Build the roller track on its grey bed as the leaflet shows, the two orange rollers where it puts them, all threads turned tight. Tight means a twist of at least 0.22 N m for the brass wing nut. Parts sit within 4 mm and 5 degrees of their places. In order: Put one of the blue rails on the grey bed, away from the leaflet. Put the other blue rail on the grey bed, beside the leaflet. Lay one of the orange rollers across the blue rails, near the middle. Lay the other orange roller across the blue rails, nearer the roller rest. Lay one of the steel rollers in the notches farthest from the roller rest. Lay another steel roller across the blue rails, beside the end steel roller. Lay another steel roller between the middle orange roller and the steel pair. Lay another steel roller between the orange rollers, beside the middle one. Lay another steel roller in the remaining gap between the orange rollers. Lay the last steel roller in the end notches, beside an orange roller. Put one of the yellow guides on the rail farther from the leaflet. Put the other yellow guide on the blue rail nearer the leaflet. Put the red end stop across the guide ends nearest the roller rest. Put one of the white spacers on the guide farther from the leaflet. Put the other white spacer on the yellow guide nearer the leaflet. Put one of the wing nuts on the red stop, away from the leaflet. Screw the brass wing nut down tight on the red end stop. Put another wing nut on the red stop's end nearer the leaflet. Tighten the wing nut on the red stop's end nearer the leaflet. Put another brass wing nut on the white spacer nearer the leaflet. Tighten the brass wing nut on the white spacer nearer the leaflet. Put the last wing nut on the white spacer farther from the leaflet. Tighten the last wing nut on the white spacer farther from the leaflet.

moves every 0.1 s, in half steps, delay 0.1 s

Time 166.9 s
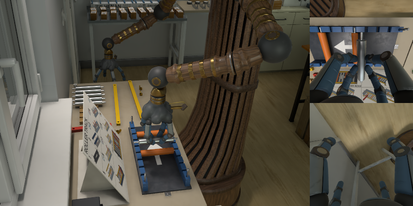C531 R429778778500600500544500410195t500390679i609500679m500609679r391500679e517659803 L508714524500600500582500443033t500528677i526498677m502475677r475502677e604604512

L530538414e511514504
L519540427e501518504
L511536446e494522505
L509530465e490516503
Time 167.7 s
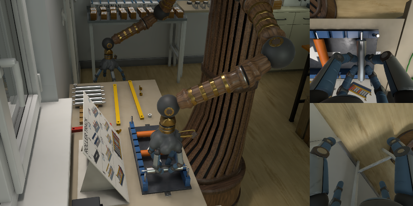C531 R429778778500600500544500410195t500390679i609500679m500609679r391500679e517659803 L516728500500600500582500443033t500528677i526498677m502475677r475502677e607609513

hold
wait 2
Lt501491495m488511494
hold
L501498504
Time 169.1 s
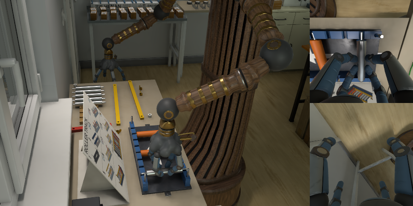C531 R429778778500600500544500410195t500390679i609500679m500609679r391500679e517659803 L515732501500600500582500443033t500528677i525498677m502474677r475502677e607612514

L503516500t501491496
Lt501490495
L501500502t501491495
Lt501491495
Lt501491495
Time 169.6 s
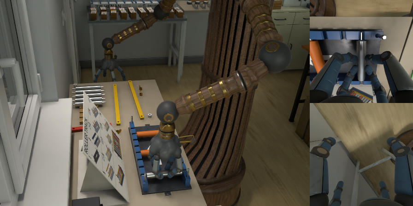C531 R429778778500600500544500410195t500390679i609500679m500609679r391500679e517658803 L515735501500600500582500443033t500527677i525498677m502474677r475502677e606614515

L501502502t501493497i491504496m492509496r509496496
L501500502t500498499i497503499m497503499r503497499
Lt500501500i501500500m500499500r499500500
L503498500t500501500
L502494503t500502500i502501500m499498500r498499500
L494484515t500502500i502501500m499497500r497499500
L485474529i502501500
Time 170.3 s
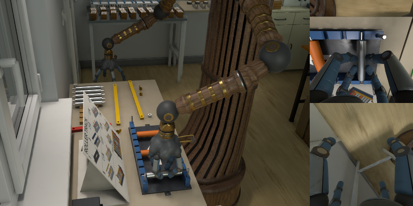C531 R429778778500600500544500410195t500390679i609500679m500609679r391500679e517659803 L515734501500600500582500443038t500530677i528498677m502473677r473503677e606614515

L469468554e475484494
L455466580t500499499r501496499e462486494
L447470591i502500500m499498500r499497500e452494497
L446470590t500501501i503501501m499497501r497498501
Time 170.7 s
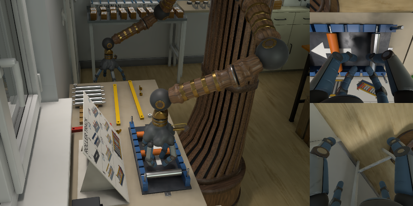C531 R429778778500600500543500410195t500390679i609500679m500609679r391500679e517659803 L506727516500600499583500444042t500532677i529498677m502470677r470501677e600610513

L446472590i504502501m498497501
L447474591t500502501m499497501r497499501
L447476591i503501501m499498501e436504506
L447478591e430502508
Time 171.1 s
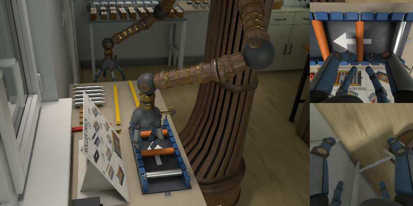C531 R429778778500600500544500410195t500390679i609500679m500609679r391500679e517659803 L495722533500600499583500444046t500533678i533500678m501467678r467500678e592611514

L446480590e427508513
L444484591m500499500e425512517
L444486591e423514521
L444488591e421514525
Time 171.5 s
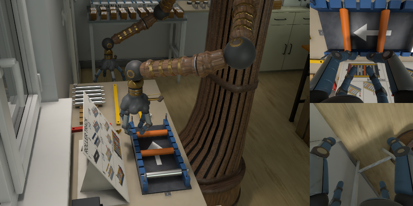C531 R429778778500600500544500410195t500390679i609500679m500609679r391500679e517658803 L483718553500600499583500444048t500534678i534500679m500466679r467500678e576612516

L446492590e420516531
L444498591e420518537
L443500590e416518542
L443500590e417518546
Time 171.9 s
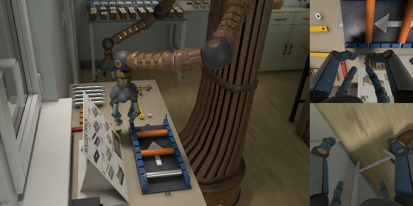C531 R429778778500600500544500410195t500390679i609500679m500609679r391500679e517658803 L470717573500600500583499444049t500534678i534500679m500466679r467500678e559615523

L441502588e418518551
L440504586e419514555
L437506586e421514561
L436504584e422514565
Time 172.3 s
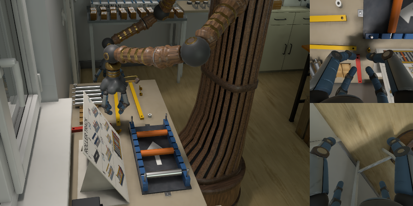C531 R428778778500600500544500410195t500390679i609500679m500609679r391500679e517659803 L456718592501600500583499444049t500534678i534500679m500466679r467500678e541619533

L436506584e425512570
L435506583e426510575
L435508583e430508579
L435510583e432508585
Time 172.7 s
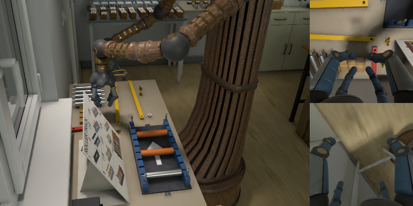C531 R428779778500600500544500410195t500390679i609500679m500609679r391500679e518658803 L441720611501600500583499444049t500534678i534500679m500466679r467500678e524621549

L434510581e437508592
L435510580e442506595
L442508572e448502590
L451508561e458500583
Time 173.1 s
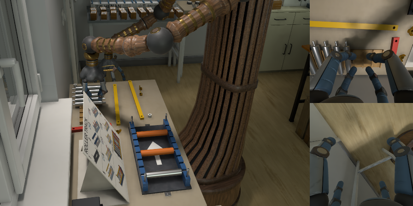C531 R428779778500600500544500410195t500390679i609500679m500609679r391500679e518658803 L427722629501600500582499443049t500534678i534500679m500466679r467500678e509622568

L461508545e470502569
L471508535e478502557
L480510526e483502546
L485510519
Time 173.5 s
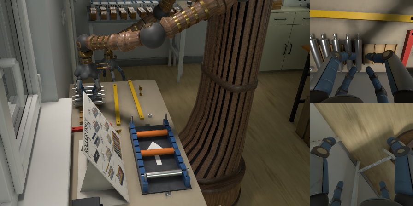C531 R429779778500600500544500410195t500390679i609500679m500609679r391500679e518658803 L418725639501600500583499444049t500534678i534500679m500466679r467500678e501622585

L491508512
L498504504
hold
hold
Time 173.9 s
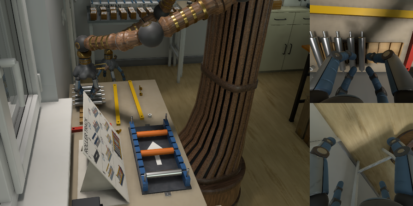C531 R428779778500600500544500410195t500390679i609500679m500609679r391500679e518659803 L416727641500600500582499443049t500534678i534500679m500466679r467500678e500623588

L503498498
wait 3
L504498499
L505498496
L505498496
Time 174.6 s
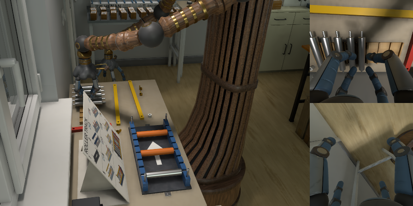C531 R428779778500600500544500410195t500390679i609500679m500609679r391500679e518659803 L416727641500600500582500443049t500534678i534500679m500466679r467500678e501623588

hold
hold
L504512499t500498500i498500500m500502500r501500500
L504528499t500498499i496500498m500504499r503500499
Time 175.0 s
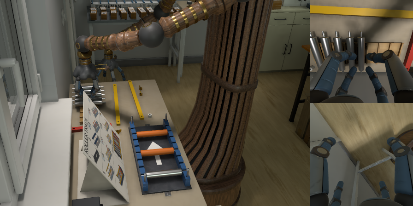C531 R429779778500600500544500410195t500390679i609500679m500609679r391500679e518659803 L416727640500600500582500443049t500534678i534500679m500466679r467500678e501624588

L504536499t500499500i498500500m500501500r501500500
L503536498t500498500i496500499m500504499r504500499
L503530498t500494497i491500496m500509496r509500496
L504522499t500499500i499500500m500501500r501500500
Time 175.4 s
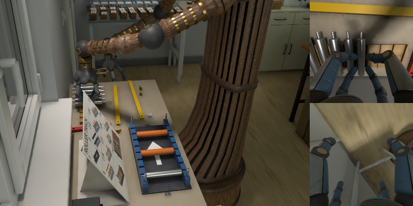C531 R428779778500600500544500410195t500390679i609500679m500609679r391500679e518659803 L417735640500600500582499443042t500531678i530500678m500469678r470500678e502628592

L504516499t500502501i504500502m500497502r496500502
L503516498
L502510499t500502501
Li502501501m500498501
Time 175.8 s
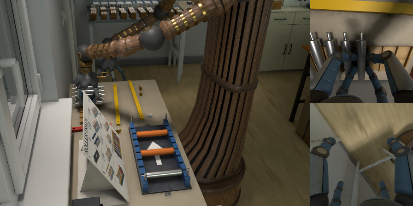C531 R429778778500600500544500410195t500390679i609500679m500609679r391500679e518659803 L417739640500600500582500443043t500531678i531500678m500469678r469500678e502629593

Li503500501
Lm499497501
Lt500498501i499500501m499501501r502500501
Lt500496500i496500500m500504500r504500500
L504504499t500495500r505500500
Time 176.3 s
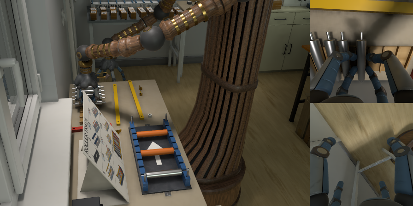C531 R429779778500600500544500410195t500390679i609500679m500609679r391500679e518659803 L417739640500600500582500443042t500531679i531500679m500470679r469500679e502629594

L504506499t500499499i499500499m500501499r502500499
L503508498t500495498i493500497m500507497r507499497
Lt500491495i486500493m499514493r513499493
L504506499t500488495i482501492m499518492r517499492
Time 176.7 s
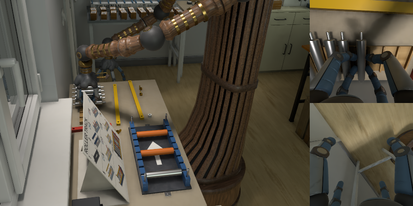C531 R429778778500600500544500410195t500390679i609500679m500609679r391500679e518659803 L417739640500600500582500443038t500529678i529499678m501471678r471501678e502629594

Lt500489495
L504502499i487504494m496514493r513497494
Li488505494m495513494r511496495
L504500499
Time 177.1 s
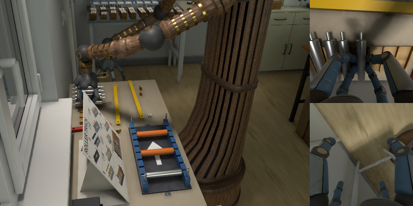C531 R428779778500600500544500410195t500390679i609500679m500609679r391500679e518659803 L417739640500600499582500443033t500528678i525497677m503475677r475503677e502629594

L504498499i488506494r511495495
L504496499
L504494499t500489495i488508494m494513494r511494495
L505490496
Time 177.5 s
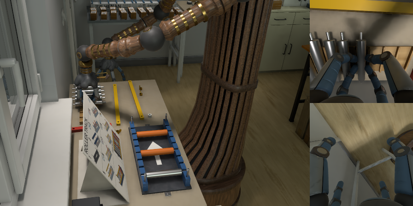C531 R428779778500600500544500410195t500390679i609500679m500609679r391500679e518659803 L417739640500600500582500443033t500527678i525497677m503475677r475503677e502629593

L513478490e501488482
L528466481i488509494m493512494r512493494e507484454
L547452466e521484423
L566442454i488510494r512492494e531482403
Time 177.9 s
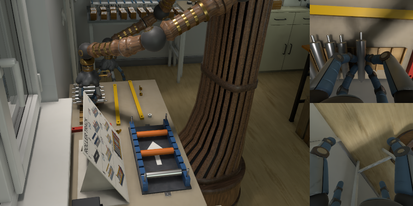C531 R428779778500600500544500410195t500390679i609500679m500609679r391500679e518658803 L421734638500600499582500443033t500527678i525497677m503475677r475502677e503627587

L574438445e540480398
L578440440i488511494m492513494e547480403
L577446436e552482410
L578456430e555484415
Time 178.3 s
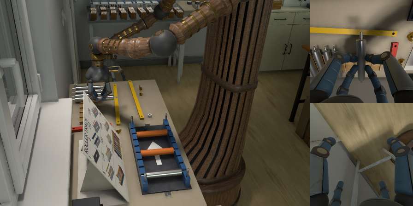C531 R429778778500600500544500410195t500390679i609500679m500609679r391500679e518658803 L438720624499600500582501443033t500527678i526498677m503475677r475502677e516622558

L574464423i488512494m491512494r512491495e562488420
L573472418e567486423
L573480414e569482426
L570486411r512490494e572484432
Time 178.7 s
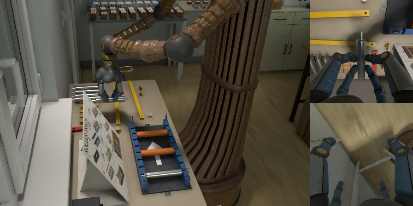C531 R429778778500600500544500410195t500390679i609500679m500609679r391500679e518658803 L452715609499600500582501443033t500527678i526498677m503475677r475502677e527620545

L568492408m490513493e576490439
L566496406e580490443
L565498407e578484447
L565496407e579484452
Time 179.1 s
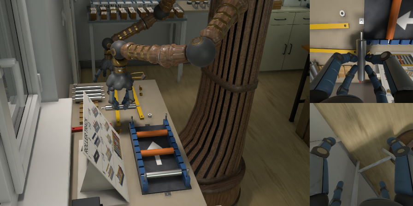C531 R429778778500600500544500410195t500390679i609500679m500609679r391500679e517658803 L468713587499600500582501443033t500527678i526498677m503475677r475502678e550616527

L565498407t501489494m489513493r512489493e583484457
L564498406e582482462
L564498406e582478465
L563498408e581482471
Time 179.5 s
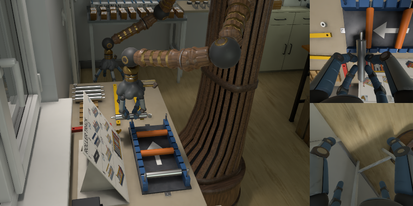C531 R429778778500600500544500410195t500390679i609500679m500609679r391500679e517658803 L480713569500600500582500443033t500527678i526498677m503475677r475502677e564614520

L564500410e582482475
L565498407e581476478
L564500406e575476483
L562504407e571480488
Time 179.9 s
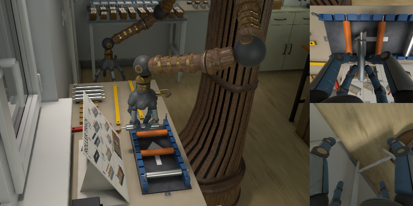C531 R429778778500600500544500410195t500390679i609500679m500609679r391500679e517658803 L494713550500600500582500443033t500527678i526498677m503475677r475502677e584609514

L559506406e567484492
L558512408e562488495
L552522407e550496499
L546530409499500498500e537502502
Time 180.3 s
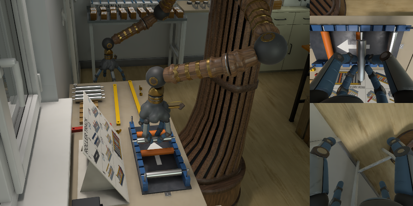C531 R429778778500600500544500410195t500390679i609500679m500609679r391500679e517659803 L506716529500600500582500443033t500527678i526498677m503475677r475502677e600605512

L534538423e521512504
L524540439e511514504
L515536461
L510528477
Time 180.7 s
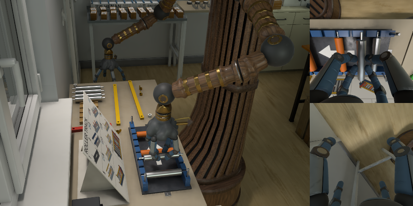C531 R429778778500600500544500410195t500390679i609500679m500609679r391500679e517659803 L513725513500600500582500443033t500527678i526498677m503475677r475502677e606607513

L505516491
L502506499
L501500502
hold
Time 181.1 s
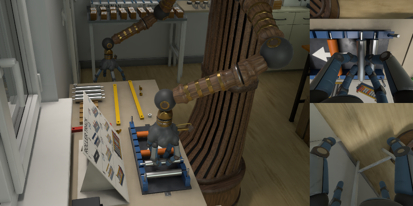C531 R429778778500600500544500410195t500390679i609500679m500609679r391500679e517659803 L514728511501600500582499443033t500527678i526498677m503475677r475502677e606610513

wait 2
Lt501489495m488513493
Lt501489495
L500498503t501489495
Lt501489494
Lt501489494
Lt501489494
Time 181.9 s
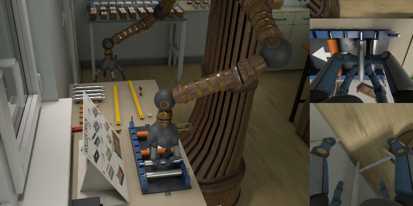C531 R429778778500600500544500410195t500390679i609500679m500609679r391500679e517659803 L513728511501600500582499443033t500527678i526498677m502475677r475502677e606610513

Lt501489495
L501498502501500502500t501489495
L504508502t501489495
L505516504500500503500t501489494
L504520502498500504500t502489494
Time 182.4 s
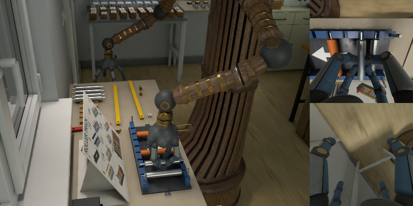C531 R429778778500600500544500410195t500390679i609500679m500609679r391500679e517659803 L514730512499600500582501443033t500527678i526498677m502475677r475502677e607611514

L504518502t502489494
L501518502t502489495
L501516502t502489495
Lt502489495
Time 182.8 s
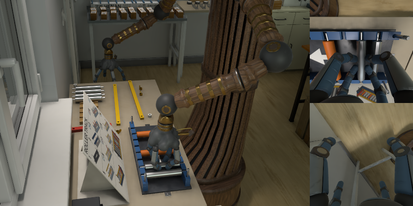C531 R429778778500600500544500410195t500390679i609500679m500609679r391500679e517659803 L514734512498600499582501443033t500527678i526498677m502475677r475502677e607614515

Lt502489495
Lt502489495
Lt502489495
L503502500t501492496i491504496m496510495r509492496
Lt500497499i497503499m497503499r503497499
L501500502t500501500i501500500m500499500r499500500
L501498502t500502500i501501500r498500500
L500494503t500502500i502501500m499498500r498500500
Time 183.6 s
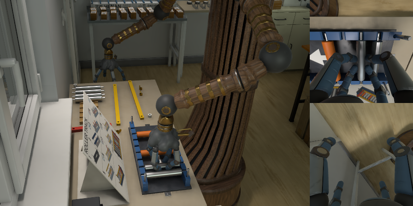C531 R429778778500600500544500410195t500390679i609500679m500609679r391500679e517659803 L514735512498600499582501443035t500528678i527496677m504473678r474503677e607614515

L494482512t500502500i502501500m499498500r497499500
L484470528t500503500i503501500m499497500r497499500e485484494
L466462551e470484493
L452460572t500501499e456490496
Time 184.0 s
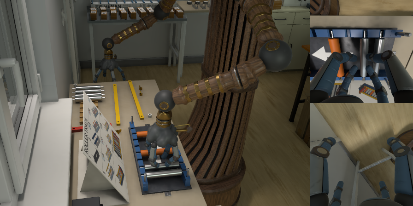C531 R429778778500600500544500410195t500390679i609500679m500609679r391500679e517659803 L511730515498600499583501444042t500533678i529498677m503471678r470503678e606612514

L445462583i502501500m499497500r498499500e445494497
L442462585t500501501i503502501m498497501r497499501
L441466588t500501501m498497501r497499501
L441470588i502501501m499497501
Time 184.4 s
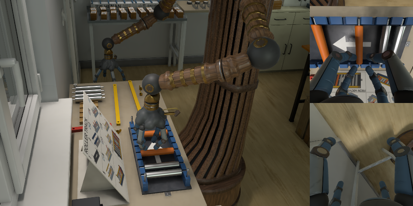C531 R429778778500600500544500410195t500390679i609500679m500609679r391500679e517659803 L497721536498600499582501443046t500534679i532499678m501468678r468501678e592611514

L441474588i502501501r498499501e425506510
L441478588e417504513
L439482588e416510519
L440488589e415516525
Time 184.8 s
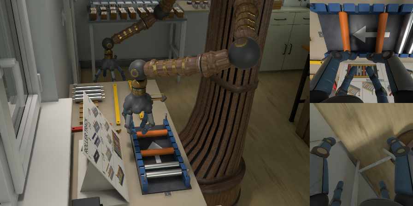C531 R429778778500600500544500410195t500390679i609500679m500609679r391500679e517659803 L483717555499600499582501443048t500534679i534500679m501466679r466500679e575612516

L440492589e415518530
L440498589m499500500e414520536
L440502589e413520541
L440504589e414520546
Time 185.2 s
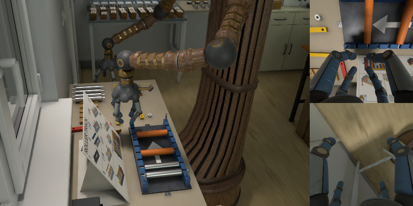C531 R429778778500600500544500410195t500390679i609500679m500609679r391500679e517658803 L471716572499600499582500443048t500534679i534500679m500466679r466500679e561615522

L440506589e415520550
L440508586e416518555
L441508588e420518559
L440508589501502502500e422516565
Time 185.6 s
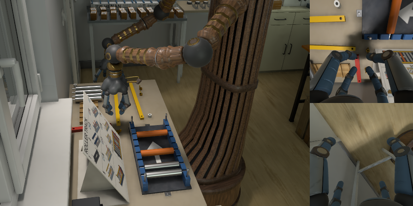C531 R428779778500600500544500410195t500390679i609500679m500609679r391500679e517659803 L458718591499600499582500443048t500534679i534500679m500466679r466500679e543619532

L441508588e422514570
L441506588501500502500e425512573
L441506588e429510578
L439506588501500502500e431508584
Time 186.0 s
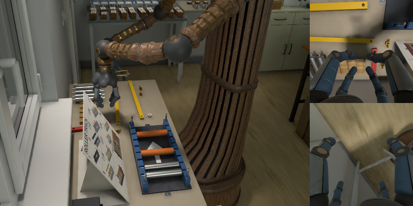C531 R428779778500600500544500410195t500390679i609500679m500609679r391500679e518659803 L444720611500600500582500443048t500534679i534500679m500466679r466500679e526622547

L440506586e434508588
L441506588e437502592
L441504588
L440504586
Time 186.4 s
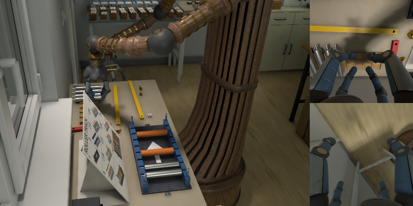C531 R428779778500600500544500410195t500390679i609500679m500609679r391500679e518658803 L430722631500600500582500443048t500534679i534500679m500466679r466500679e511623566

L446506577
L454506565e460496592
L465506552501500502500
L474506538
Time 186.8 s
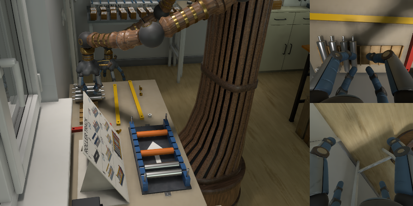C531 R428779778500600500544500410195t500390679i609500679m500609679r391500679e518658803 L418724648501600500582500443048t500534679i534500679m500466679r466500679e500622590

L481508527
L486510521
L494508512
L500504503
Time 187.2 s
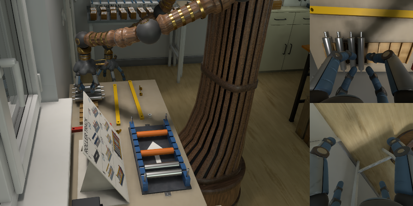C531 R429778778500600500544500410195t500390679i609500679m500609679r391500679e518658803 L414726653500600500582500443048t500534679i534500679m500466679r466500679e498623598

hold
hold
L504498499
hold
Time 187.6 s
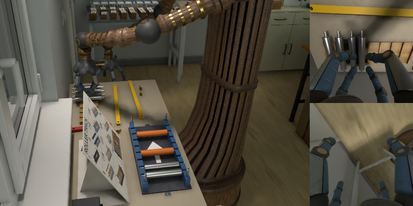C531 R429778778500600500544500410195t500390679i609500679m500609679r391500679e518658803 L414726653500600500582500443048t500534679i534500679m500466679r466500679e498623599

hold
hold
L503498498
L505498496
hold
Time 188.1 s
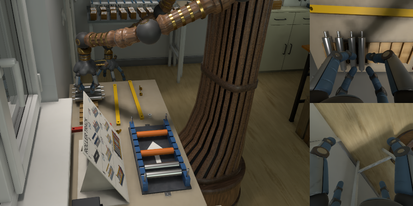C531 R428779778500600500544500410195t500390679i609500679m500609679r391500679e518658803 L414726653500600500582500443048t500534679i534500679m500466679r466500679e498623598

hold
hold
L504512499t500499499i498500499m500502499r503500499
L504528499t500495498i492500497m500507497r508500497
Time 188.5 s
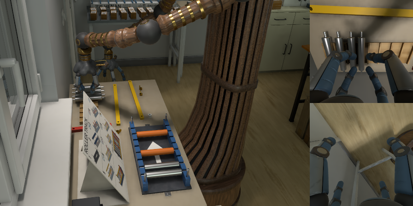C531 R429779778500600500544500410195t500390679i609500679m500609679r391500679e518658803 L414727653500600500582500443048t500534679i534500679m500466679r466500679e498624598

L506536498t500499500i498500499m500502499r502500499
L505534496t500496499i493500498m500506498r506500498
L503530498t500493497i489500495m500511496r511500495
L503522500t500501501i503500502m500497502r497500502
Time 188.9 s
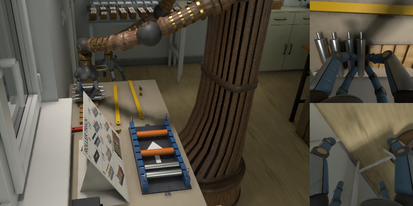C531 R428779778500600500544500410195t500390679i609500679m500609679r391500679e518658803 L415735653500600500582500443038t500530677i528500677m500472676r472500677e499627601

L503518498m500494503
L503518498i510500505m500491504r491499504
L504512499t500502501
hold
